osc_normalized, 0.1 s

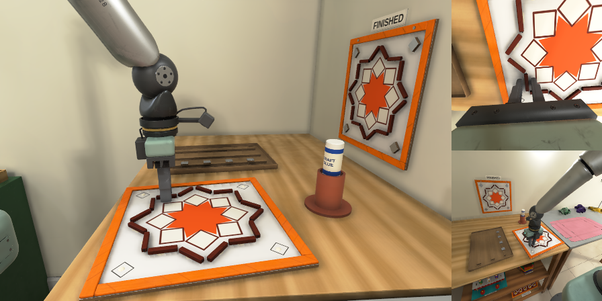R 395 239 798, 1 1 -100, 14 -99 -1, 18. Base. Camera 492 -230 1024, 5 96 -29, 100 -5 -1

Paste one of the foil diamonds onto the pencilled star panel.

[0.000, 0.000, 0.031, 0.000, 0.000, 0.000, 0.67, 0.000, 0.000, 0.000]
